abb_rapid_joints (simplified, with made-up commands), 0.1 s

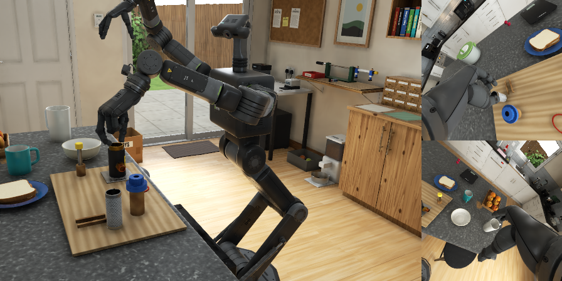R joints 133 33 -74 74 -92 108 -139, 465 -194 473, 0 0 -100, 100 0 0, 96, tips 15 -12 123, 21 106 124, 4 106 125, -13 107 122, -28 104 102. L joints 106 52 -81 71 72 -81 32, 604 409 239, 0 0 -100, -97 -26 0, 24, tips 15 -27 126, 25 -67 128, 7 -65 127, -10 -40 63, -21 -39 57. Torso joints 305. Base. Camera 776 1404 565, -40 -86 -31, -91 41 3
T_ROB_R: MoveAbsJ [132.7,32.9,-74.3,73.9,-91.8,108.0,-138.7], v10, fine, tool0;
T_ROB_R: g_MoveTo 96.0;
T_ROB_R: Set_thumb [14.9,-12.0,123.1];
T_ROB_R: Set_index [21.1,105.6,124.2];
T_ROB_R: Set_middle [3.9,106.3,125.3];
T_ROB_R: Set_ring [-12.6,106.7,121.6];
T_ROB_R: Set_little [-28.2,104.3,102.2];
T_ROB_L: MoveAbsJ [106.2,52.5,-81.2,70.9,71.6,-80.5,32.1], v10, fine, tool0;
T_ROB_L: g_MoveTo 24.1;
T_ROB_L: Set_thumb [15.1,-26.9,125.9];
T_ROB_L: Set_index [25.3,-66.8,127.9];
T_ROB_L: Set_middle [7.3,-65.1,126.6];
T_ROB_L: Set_ring [-9.6,-40.2,62.9];
T_ROB_L: Set_little [-21.4,-39.4,57.3];
Set_torso [305.3];
Set_base [0.0,0.0,0.0];

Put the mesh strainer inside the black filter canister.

T_ROB_L: MoveAbsJ [101.6,54.1,-80.7,66.3,72.2,-74.5,25.9], v300, fine, tool0;
T_ROB_L: g_MoveTo 63.2;
T_ROB_L: Set_thumb [15.1,-6.7,124.6];
T_ROB_L: Set_index [23.3,-82.8,125.9];
T_ROB_L: Set_middle [6.7,-87.4,125.7];
T_ROB_L: Set_ring [-9.6,-40.2,64.9];
T_ROB_L: Set_little [-21.2,-39.5,59.3];
